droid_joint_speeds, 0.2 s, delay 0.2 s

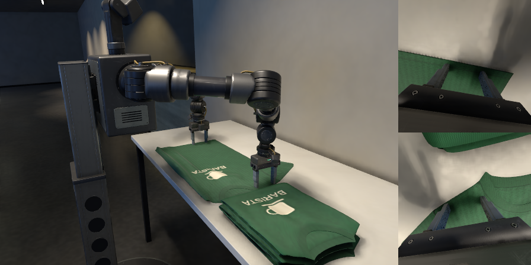R joints 87 35 -118 91 -60 -3 57, 523 -296 14, 0 0 -100, -100 0 0, 71. L joints 87 38 -118 90 -60 -2 51, 525 330 15, 0 0 -100, 100 0 0, 70. Torso joints 762. Base. Camera -163 -1207 555, 39 88 -28, 91 -42 -4

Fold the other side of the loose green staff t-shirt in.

[0.00, 0.03, 0.00, 0.07, 0.00, -0.04, 0.03, 0.44, 0.00, 0.01, 0.00, 0.04, 0.00, -0.02, 0.02, 0.45, 0.000, 0.000, 0.000, 0.00]
